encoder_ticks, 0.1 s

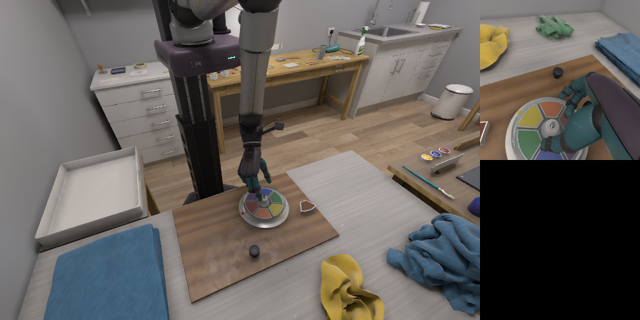R joints -5 82 8 112 33 -60 39, 463 25 115, 35 23 -91, 56 -83 1, 52, tips 15 5 126, 17 90 127, 5 55 107, -10 40 66, -22 39 59. Torso joints 950. Base. Camera 849 -267 638, -68 36 -64, 50 87 -3
1993,2985,2134,3324,2422,1363,2494,52,15,5,126,17,90,127,5,55,107,-10,40,66,-22,39,59,950,0,0,2048

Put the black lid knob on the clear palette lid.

1993,2985,2134,3324,2422,1363,2493,96,15,-12,123,23,105,125,6,101,125,-10,40,66,-21,39,59,950,0,0,2048
